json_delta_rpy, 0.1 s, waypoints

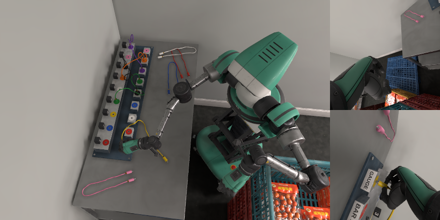R 764 -189 68, 17 -87 -45, 97 22 -7, 1, tips 18 35 106, 18 58 108, 7 45 63, -10 43 56, -22 41 51. L 483 345 281, 2 26 -97, -100 9 0, 11, tips 17 -28 106, 18 -65 108, 6 -44 74, -10 -40 66, -22 -39 60. Base. Camera 846 467 1412, -25 -45 -86, -86 51 -2

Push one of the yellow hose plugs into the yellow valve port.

{"right": {"position": {"x": -0.7, "y": 2.7, "z": -6.2}, "rotation": {"roll": 0.3, "pitch": -0.4, "yaw": 0.5}, "grip": 0.00, "thumb": {"thumb_x": 2.4, "thumb_y": 25.0, "thumb_z": -17.9}, "index": {"index_x": 7.0, "index_y": -27.0, "index_z": -24.0}, "middle": {"middle_x": 0.0, "middle_y": 0.0, "middle_z": -0.1}, "ring": {"ring_x": -0.2, "ring_y": -0.2, "ring_z": 0.0}, "little": {"little_x": 0.7, "little_y": -0.8, "little_z": 0.8}}, "left": {"position": {"x": -0.4, "y": -0.1, "z": 0.0}, "rotation": {"roll": 0.4, "pitch": 0.1, "yaw": -0.1}, "thumb": {"thumb_x": 0.3, "thumb_y": 0.7, "thumb_z": 0.5}, "index": {"index_x": -0.1, "index_y": -0.5, "index_z": -0.1}, "middle": {"middle_x": 0.0, "middle_y": -0.6, "middle_z": 0.2}, "ring": {"ring_x": -0.1, "ring_y": -0.1, "ring_z": 0.1}, "little": {"little_x": -0.3, "little_y": 0.1, "little_z": 0.0}}, "base": {"forward": 0.0, "left": 0.1, "turn_left": 0.0}}
